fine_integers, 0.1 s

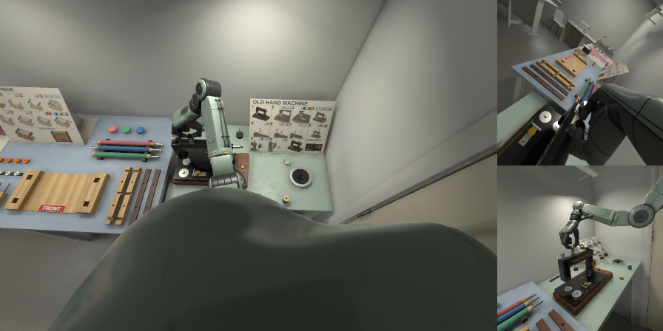R 663 29 273, -1 0 -100, 35 94 0, 8, tips 23 36 128, 24 74 131, 8 52 86, -14 48 76. Base. Camera 90 -24 981, 43 -17 -89, -36 -93 0
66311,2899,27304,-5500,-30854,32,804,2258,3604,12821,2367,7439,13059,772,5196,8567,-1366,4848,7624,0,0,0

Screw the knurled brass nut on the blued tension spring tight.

66337,2921,27298,-11060,-29413,37,0,2230,4057,12637,2471,6755,12757,772,5197,8174,-1366,4848,7326,9,0,1
